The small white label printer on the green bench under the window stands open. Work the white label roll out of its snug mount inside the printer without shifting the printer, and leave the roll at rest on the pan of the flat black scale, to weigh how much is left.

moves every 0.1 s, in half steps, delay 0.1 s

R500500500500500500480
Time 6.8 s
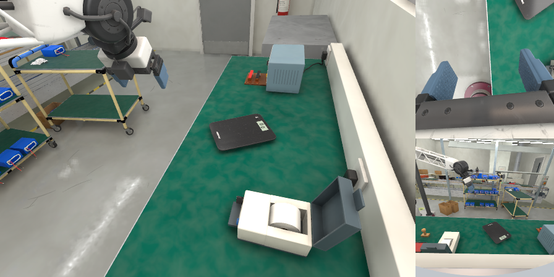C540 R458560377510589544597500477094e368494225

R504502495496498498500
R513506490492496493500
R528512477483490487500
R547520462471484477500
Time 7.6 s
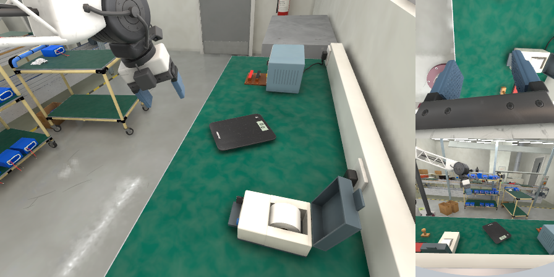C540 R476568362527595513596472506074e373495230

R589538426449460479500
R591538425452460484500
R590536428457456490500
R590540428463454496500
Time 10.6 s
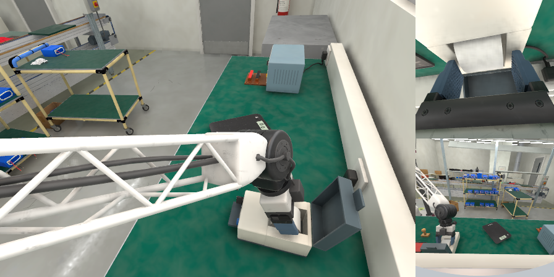C540 R539620317539591487532500595074e406510237

R500500500500500500460
R500500500500500500460
R500500500500500500460
R500500500500500500460
R500500500500500500460
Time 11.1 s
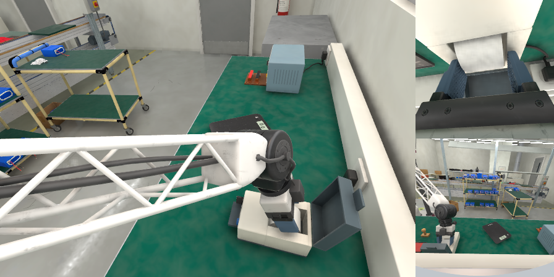C540 R539620317539591487532500595052e406510237

R500500500500500500490
R500500500500500500490
R500500500500500500490
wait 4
R500496500
R500490500
R500478500
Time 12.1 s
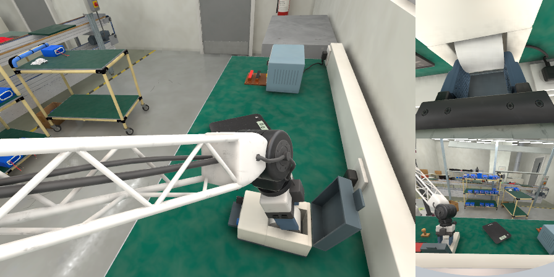C540 R539620317539591487532500595052e406510237

R502468499
R503454501
R503448501
R500446500
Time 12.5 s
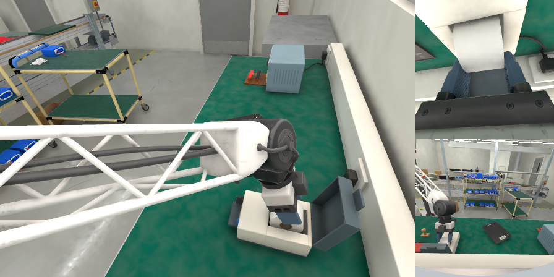C540 R540610317539591487532500595052e405507236

R499450498
R500458500
R501472502
R500488500
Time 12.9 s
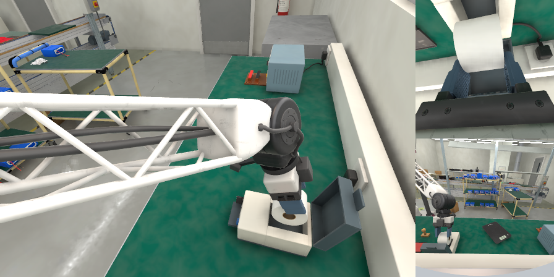C540 R540603317539591487532500595052e403504234

hold
hold
hold
R497494515
R494490533500498500500
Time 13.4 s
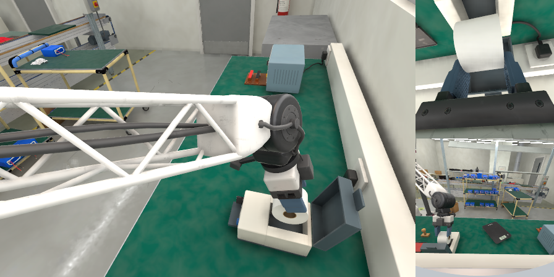C540 R539602318539591487532500595052e403504235

R487484563503492501500
R484482585504484502500
R481482603504474502500e504510535
R479488609506466503500
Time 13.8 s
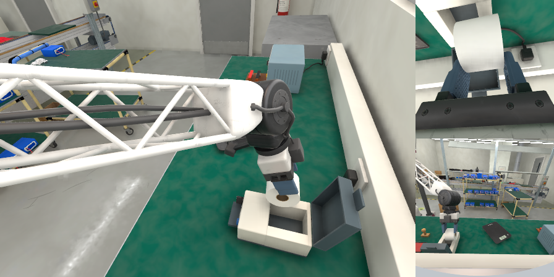C540 R537599332539592491524499597052e404505241

R479494609506464503500
R479496609506464503500
R478500611506464503500
R478498611507464500500
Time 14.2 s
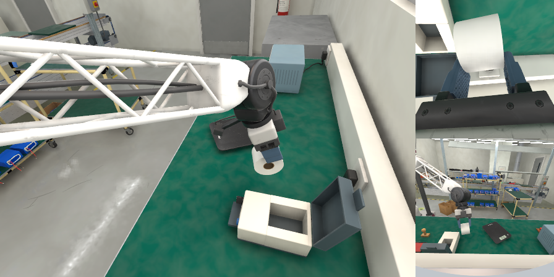C540 R533598354538593505499495600052e406507250

R477500610506464499500
R477500610503464498500e511526547
R479498609502464496500
R480500610501466495500
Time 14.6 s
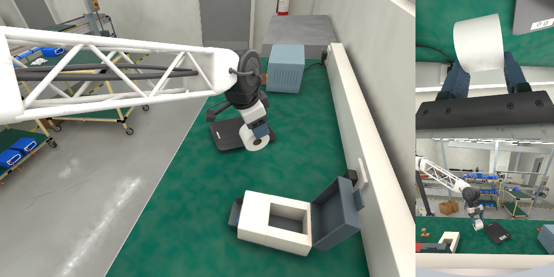C540 R528598377535592517474493596052e408512259

R479502609500468496500
R479504609497468495500
R481516603496468493500
R481536596496470493500
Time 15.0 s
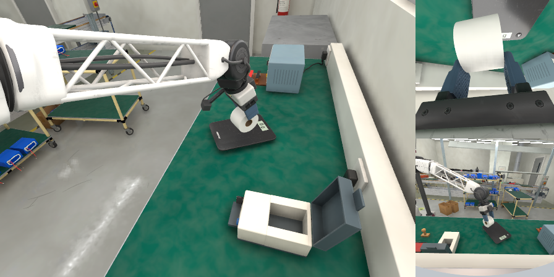C540 R524599400534591524452495587052e411518272

R487560574494476494500e513552550
R490574552495484496500
R495568524498492497500
R498544508
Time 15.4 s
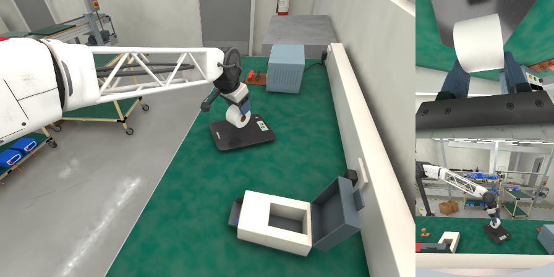C540 R522611414533591525439500579052e414527281

R500526500
R500520500
R502512499
R500508500
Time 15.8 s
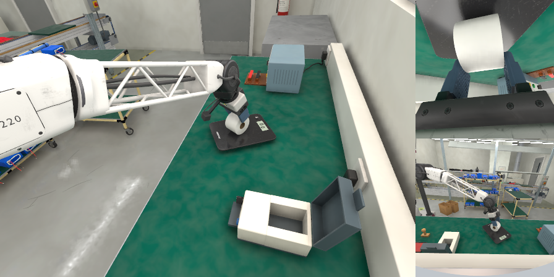C540 R522617415534590526439500579052e414529282

hold
hold
R500500500
hold
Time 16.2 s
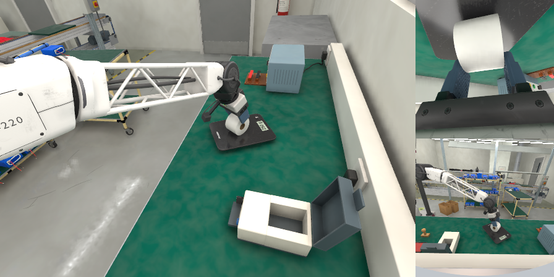C540 R522617415534590526439500579052e414529281

hold
hold
R500500500500500500516
hold
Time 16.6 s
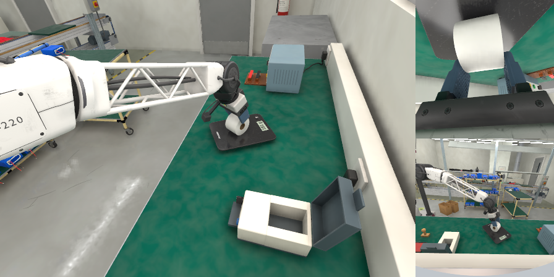C540 R522617415534590526439500579052e414529281

hold
hold
hold
hold
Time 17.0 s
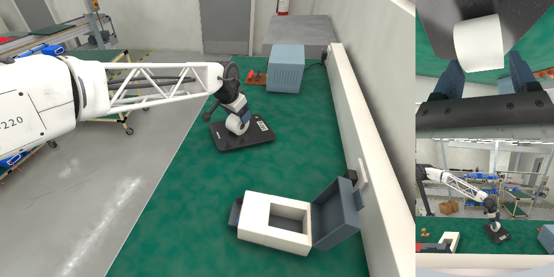C540 R522617415534590526439500579068e414529282

R499496498500500500526
R496488498
R492470493
R487444489
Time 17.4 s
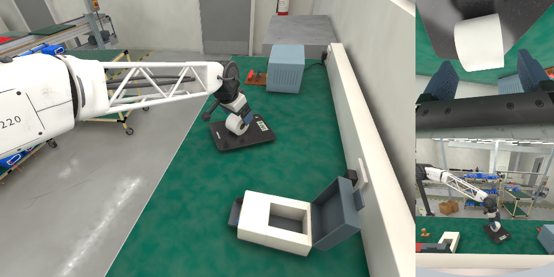C540 R521615414534590526439500579094e413527280

R482420485
R478408482
R479410484
R484434488
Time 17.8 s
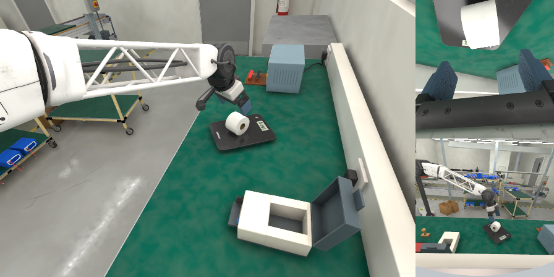C540 R517599411534590526439500579094e409517275

R489462493
R494484497
hold
hold
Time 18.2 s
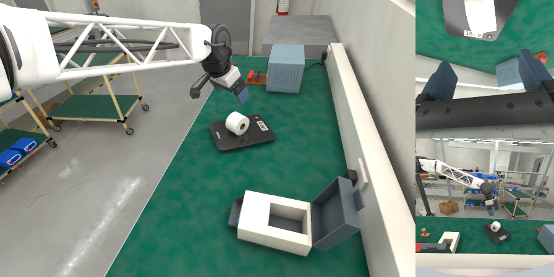C540 R515592410534590526439500579094e407515273

hold
hold
hold
hold
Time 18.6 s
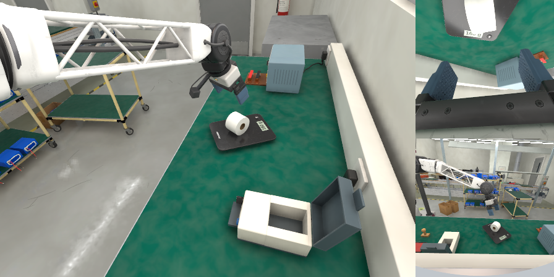C540 R515592410534590526439500579094e407515274

hold
hold
hold
hold
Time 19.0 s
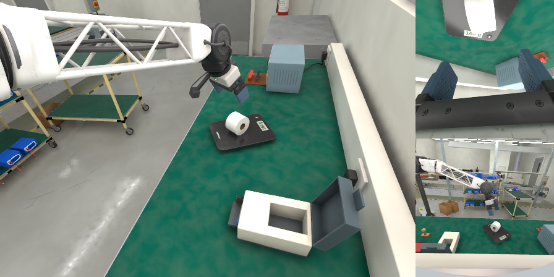C540 R515592410534590526439500579094e407515274

done
